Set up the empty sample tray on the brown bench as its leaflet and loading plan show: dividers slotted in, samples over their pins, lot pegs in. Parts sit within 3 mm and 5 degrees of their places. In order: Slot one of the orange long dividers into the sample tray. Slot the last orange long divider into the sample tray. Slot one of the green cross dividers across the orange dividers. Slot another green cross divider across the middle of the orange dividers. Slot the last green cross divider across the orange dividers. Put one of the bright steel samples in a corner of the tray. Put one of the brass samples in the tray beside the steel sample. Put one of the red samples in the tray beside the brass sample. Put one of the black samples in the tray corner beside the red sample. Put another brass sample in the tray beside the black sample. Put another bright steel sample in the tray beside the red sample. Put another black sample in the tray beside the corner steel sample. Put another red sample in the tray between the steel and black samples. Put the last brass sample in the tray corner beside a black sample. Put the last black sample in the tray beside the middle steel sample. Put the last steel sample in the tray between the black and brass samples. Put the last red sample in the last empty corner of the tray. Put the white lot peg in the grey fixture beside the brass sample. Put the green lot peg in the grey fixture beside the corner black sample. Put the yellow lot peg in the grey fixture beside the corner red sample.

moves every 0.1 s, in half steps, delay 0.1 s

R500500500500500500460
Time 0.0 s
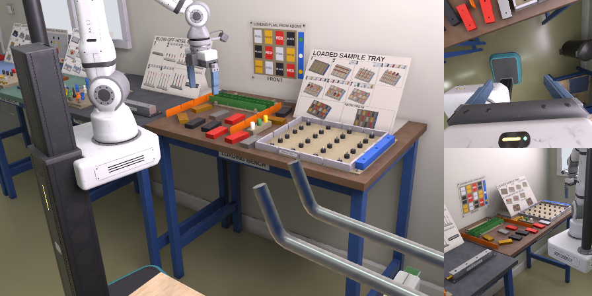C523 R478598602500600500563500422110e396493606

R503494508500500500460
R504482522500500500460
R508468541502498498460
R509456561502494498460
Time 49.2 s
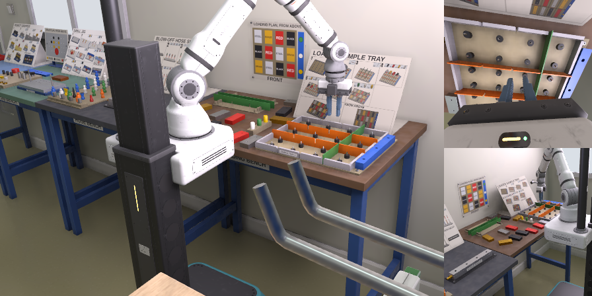C523 R592641642500600500589500454020e525517626

R464500593500462500500
R462500594500464500500
R460500592502464500500
R458500590502462500500
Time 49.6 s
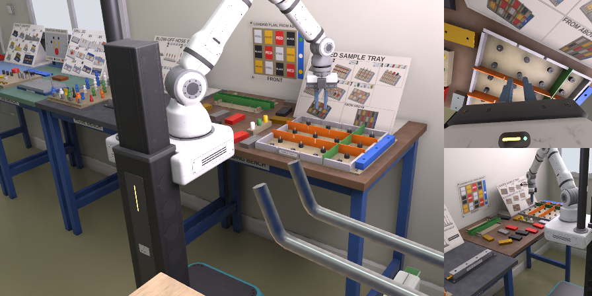C523 R583641665500600500599500484020e521517636

R456498590500462500500
R454498590500462500500
R452500589500462502500
R449500587502464502500
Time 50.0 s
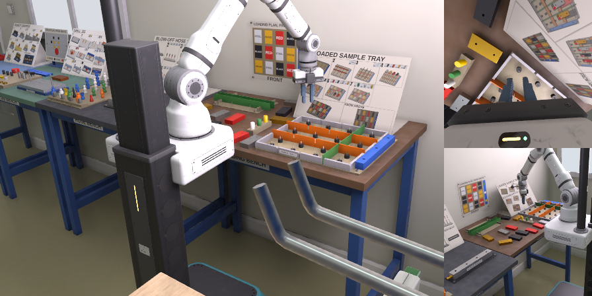C523 R575640683500600500600500509020e517518646

R447500585502464500500
R445500583500462500500
R443500583500462500500
R443500583502464500500
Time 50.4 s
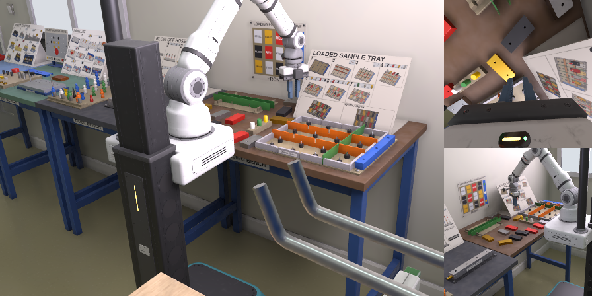C523 R562641704500600500592500540020e512520655

R441498581502464500500
R439498580500462500500
R435500578500464500500
R433502578500468500500
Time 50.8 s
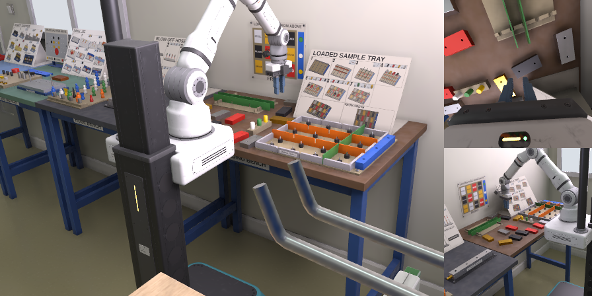C523 R550641722500600500577500564020e505522664

R434504574502476502500
R440508567502486502500
R452512552500494500500
R467516535500498500500
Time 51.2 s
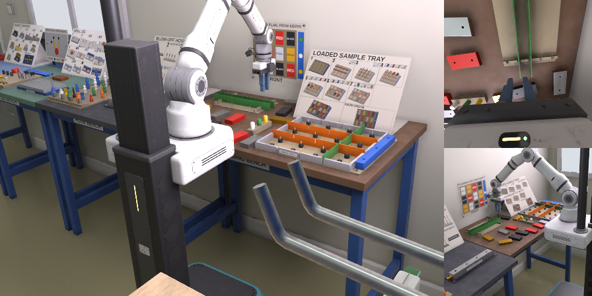C523 R537641736500600500565500576020e499526672

R483518518
R494518505
R500512500
hold
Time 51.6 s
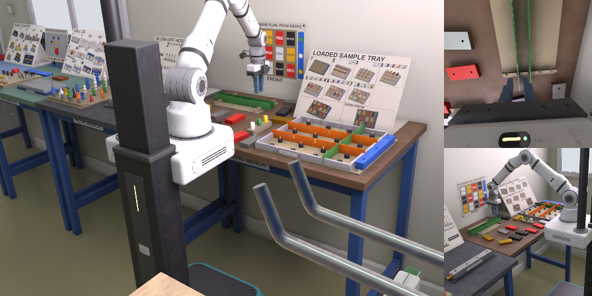C523 R531646743500600500563500577020e497529676

hold
hold
R500500500
R496500502
R485502511
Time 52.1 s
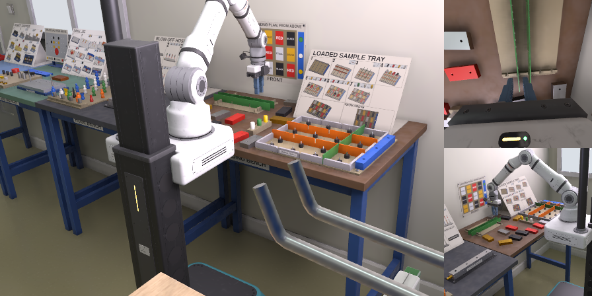C523 R531646743500600500564500577020e498529677

R470504525
R453508538
R440512549
R434516552
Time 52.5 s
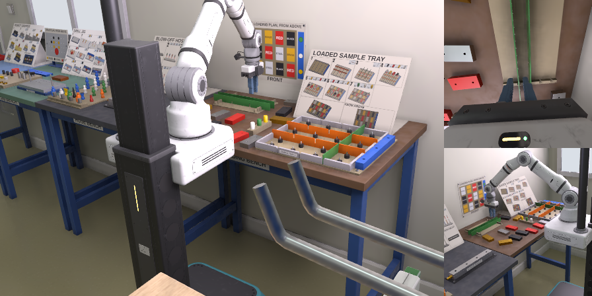C523 R524648749500600500564500577020e495531679

R438520550
R451536538
R468548525
R485544511
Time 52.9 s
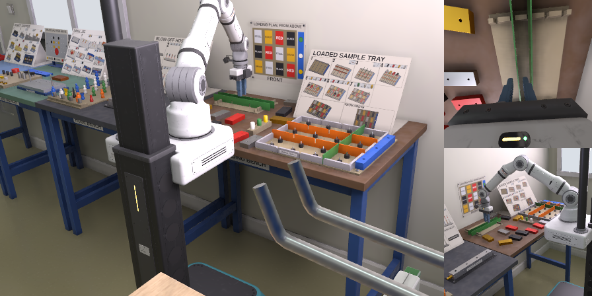C523 R512654759500600500564500577020e489537687

R496530504
R502516500
R502508500
R500502500
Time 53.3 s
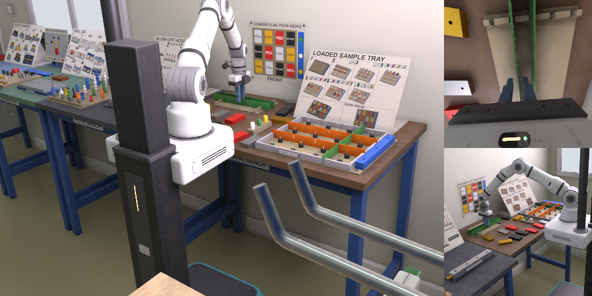C523 R511660760500600500564500577020e489542690

hold
hold
R500498500500500500480
hold
hold
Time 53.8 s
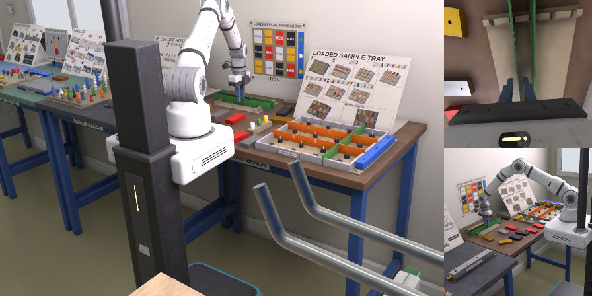C523 R511660760500600500564500577018e489542690

hold
hold
hold
hold
R500488498
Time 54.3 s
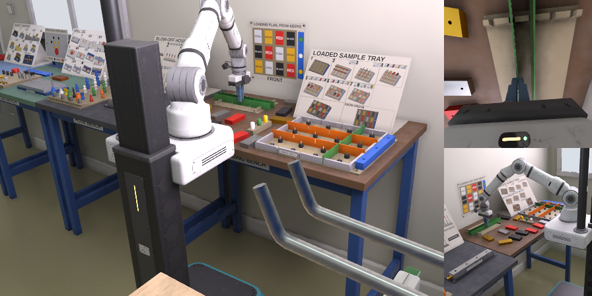C523 R511660760500600500563500577002e489542690

R500470498
R499446486
R497430464500504500500
R494434436500510500500
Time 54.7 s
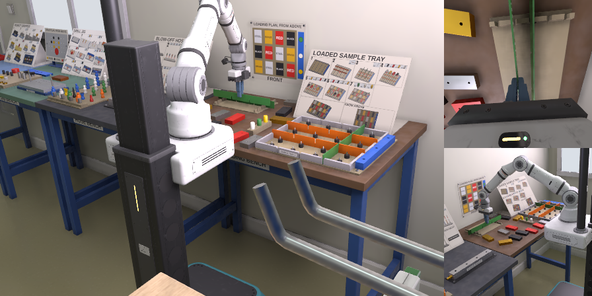C523 R511652758500600500564500577002e488538687

R490454411500520500500
R493476398500528500500
R499488394500534500500
R511496395498538502500
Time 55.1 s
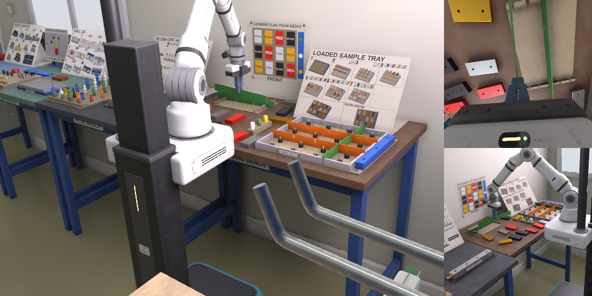C523 R509643739500600501576499565002e486522674

R525500397498538502500
R539500400498538500500
R548500403498536500500
R554500407498536500500
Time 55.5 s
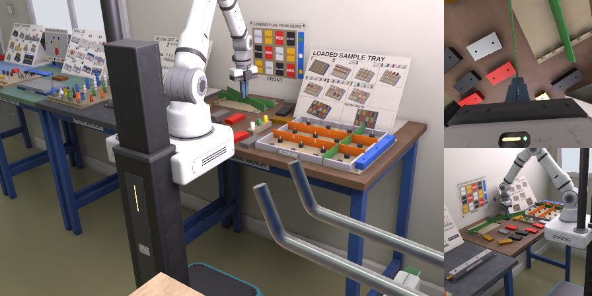C523 R515643717500600501591500541002e488513663

R558500409500538498500
R560498410500538498500
R563498414498538500500
R567500416498538500500
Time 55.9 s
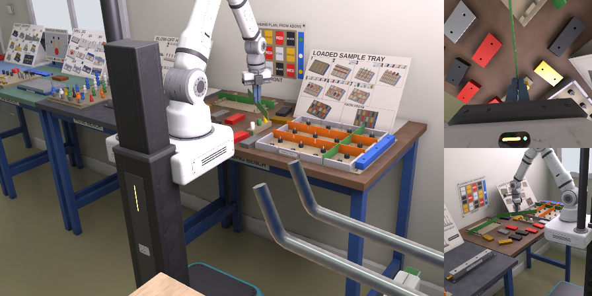C523 R528643697500600501599500514002e494509652

R569500418498538500500
R569498418500536498500
R571498420500536498500
R571500420498538500500
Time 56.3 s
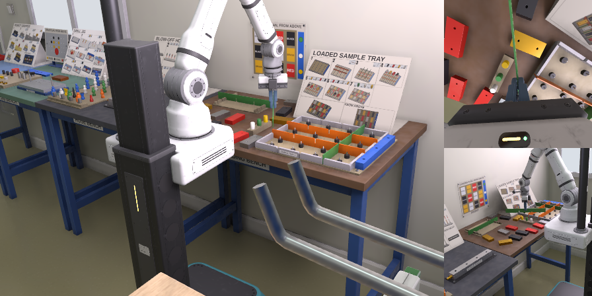C523 R541643681500600501599500489002e501508643

R571500420498538500500
R571500420498538498500
R571500420498536498500
R573500421500536500500
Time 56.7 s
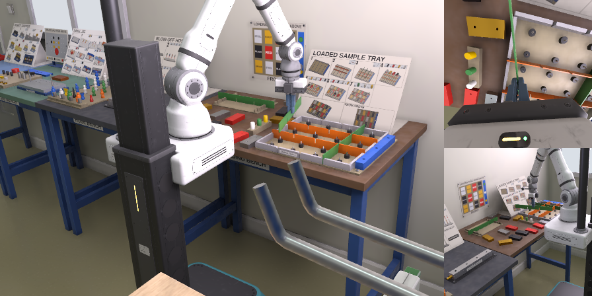C523 R558643661500600500591500458002e508508635

R573500419500534500500
R571502422498528500500
R566506426498518500500
R555514439500510498500
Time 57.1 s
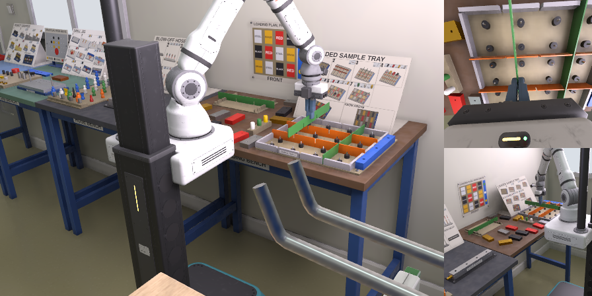C523 R573644644499600500579501439002e516511627

R540520456
R524520476
R511520491
R504514498
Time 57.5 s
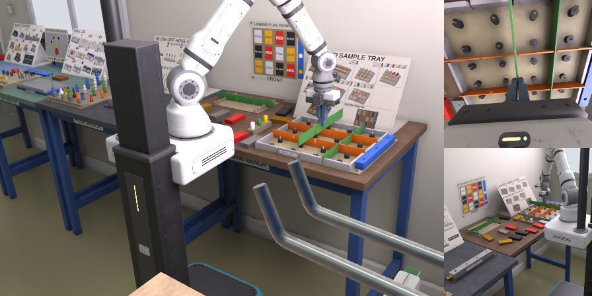C523 R580648636500600500577500437002e523514622

R500506500
R498502500
hold
hold
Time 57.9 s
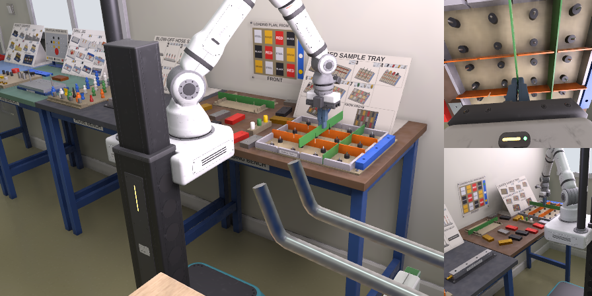C523 R580650636500600500577500437002e524516622

R500500500
R502508500500500502500
R502518498
R502522498
R500524500
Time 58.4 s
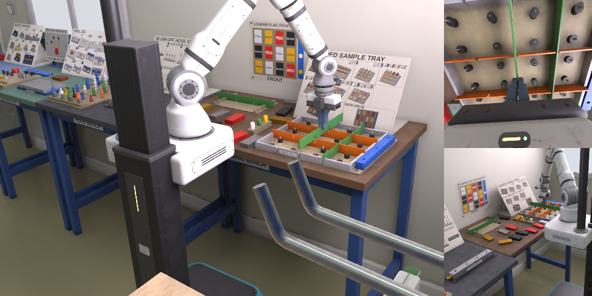C523 R580651636499600500577501437002e526517623

R500524500
R500524500
R500522500
R498520500
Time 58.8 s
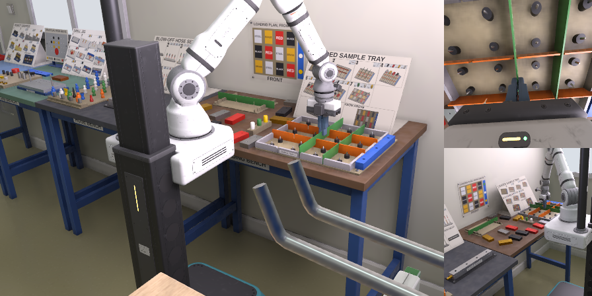C523 R580656635499600500577501437002e529520623

R500512500
R500508500
hold
hold
